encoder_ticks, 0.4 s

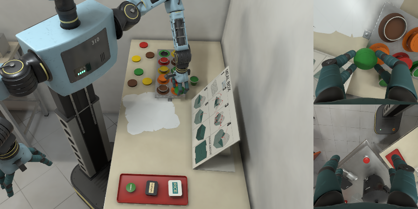R joints 85 114 -72 139 101 -97 -64, 269 -392 373, 0 0 -100, 0 100 0, 112, tips 19 -66 131, 19 66 131, -19 66 131, -19 -66 131. L joints 46 98 -101 119 62 -40 5, 233 427 77, 1 -1 -100, -87 48 -1, 42, tips 19 28 131, 19 -30 131, -19 -30 131, -19 29 131. Torso joints 895. Base. Camera 805 -406 1134, -43 48 -76, 75 66 0
3016,3344,1226,3625,3200,942,1316,112,19,-66,131,19,66,131,-19,66,131,-19,-66,131,2569,3160,902,3398,2751,1592,2099,42,19,28,131,19,-30,131,-19,-30,131,-19,29,131,895,0,0,2048

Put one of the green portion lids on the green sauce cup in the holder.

3016,3344,1226,3625,3200,942,1317,112,19,-66,131,19,66,131,-19,66,131,-19,-66,131,2518,3271,845,3304,2936,1742,1683,27,19,24,130,19,-24,130,-19,-23,130,-19,23,130,896,0,0,2048
